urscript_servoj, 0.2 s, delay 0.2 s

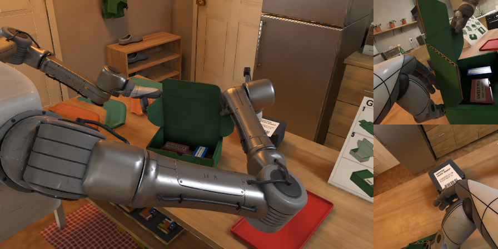R joints 52 47 -44 99 61 -60 103, 752 -126 169, 2 81 -59, 83 -34 -44, 75, tips 11 5 133, 25 96 136, 6 97 135, -11 97 131. L joints 64 64 -90 107 0 -9 97, 651 112 108, 13 -42 -90, -76 54 -36, 30, tips 15 -27 134, 25 -73 136, 7 -74 135, -12 -74 131. Torso joints 739. Base. Camera -106 -634 700, 67 55 -50, 65 -76 3
servoj([0.9017, 0.8186, -0.7655, 1.7243, 1.0600, -1.0502, 1.7922]) # right
rq_move(69) # right
set_thumb([0.011, 0.005, 0.133]) # right
set_index([0.025, 0.096, 0.136]) # right
set_middle([0.006, 0.097, 0.135]) # right
set_ring([-0.011, 0.097, 0.131]) # right
servoj([1.1198, 1.1176, -1.5761, 1.8662, -0.0020, -0.1602, 1.6968]) # left
rq_move(182) # left
set_thumb([0.015, -0.027, 0.134]) # left
set_index([0.025, -0.073, 0.136]) # left
set_middle([0.007, -0.074, 0.135]) # left
set_ring([-0.012, -0.074, 0.131]) # left
set_torso([0.739])
set_base([0.000, 0.000, 0.0000])

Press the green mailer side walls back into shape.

servoj([0.9326, 0.7411, -0.7836, 1.6602, 1.0755, -1.0551, 1.8845]) # right
rq_move(70) # right
set_middle([0.006, 0.096, 0.135]) # right
set_ring([-0.012, 0.097, 0.131]) # right
servoj([1.1207, 1.1176, -1.5767, 1.8685, -0.0023, -0.1623, 1.6971]) # left
rq_move(181) # left
set_thumb([0.014, -0.027, 0.134]) # left
set_index([0.025, -0.072, 0.135]) # left
